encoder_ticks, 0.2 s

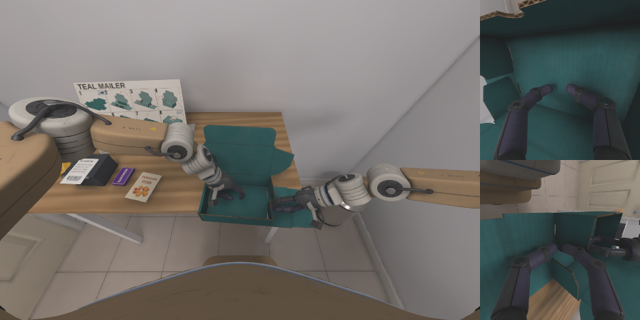R joints 68 54 -107 113 -22 3 51, 304 -125 896, 5 74 -67, 5 67 74, 8, tips 0 -13 146, 0 12 147. L joints 84 13 -112 93 -43 -1 74, 349 18 883, -3 -41 -91, 7 91 -41, 21, tips 0 17 144, 0 -20 147. Torso joints 571. Base. Head 0 52. Camera 90 -3 1435, 62 0 -79, 0 -100 0
2820,2659,828,3339,1798,2077,2625,8,0,-13,146,0,12,147,3006,2199,774,3111,1554,2036,2885,21,0,17,144,0,-20,147,571,0,0,2048,2048,2636

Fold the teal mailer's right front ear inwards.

2820,2586,820,3347,1815,2009,2668,10,0,-13,146,0,13,147,2992,2199,765,3099,1563,2032,2872,49,0,46,149,0,-20,147,571,0,0,2048,2048,2635
